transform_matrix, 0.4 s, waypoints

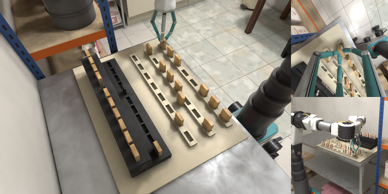R 377 -409 896, 7 0 -100, -48 88 -3, 5, tips 0 -4 199, 15 9 200, -4 3 199. Base. Camera 749 209 1457, -23 -53 -81, -89 46 -5
matrix: -0.874 -0.481 0.071 0.377 -0.482 0.876 0.002 -0.409 -0.063 -0.033 -0.997 0.896; gripper: 0.005; thumb: 0.000 -0.004 0.199; index: 0.015 0.009 0.200; middle: -0.004 0.003 0.199
base: 0.000 0.000 0.000

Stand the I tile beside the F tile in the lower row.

matrix: -0.870 -0.488 0.072 0.416 -0.489 0.872 0.004 -0.352 -0.065 -0.032 -0.997 0.953; thumb: 0.000 0.009 0.194; index: -0.004 -0.002 0.192; middle: 0.012 -0.007 0.191
